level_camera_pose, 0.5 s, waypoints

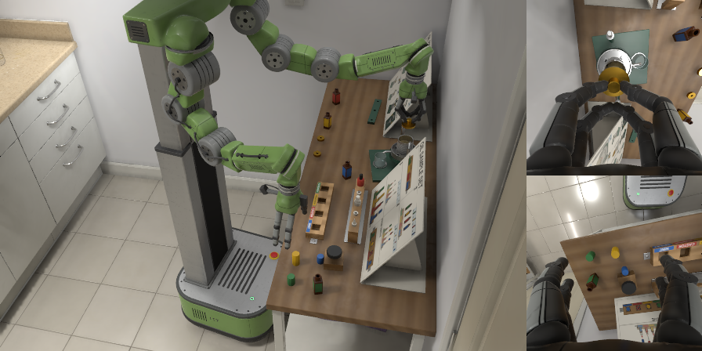R 12 1179 1116, 0 100 0, 39 0 92, 126, tips 18 -74 147, 18 74 147, -18 74 147, -18 -74 147. L 451 1131 1578, 0 100 0, -98 0 20, 12, tips 18 13 146, 18 -15 146, -18 -6 146, -18 4 146. Base. Camera 1350, -4 66 75, 100 6 0
R503795529500600500539500592126t500500500i500500500m500500500r500500500 L613783644500600500402500520012t500500500i500500500m500500500r500500500 B500500500

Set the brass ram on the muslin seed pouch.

L612788645500600500402500520000t500488495i500517493m500515493r500485491
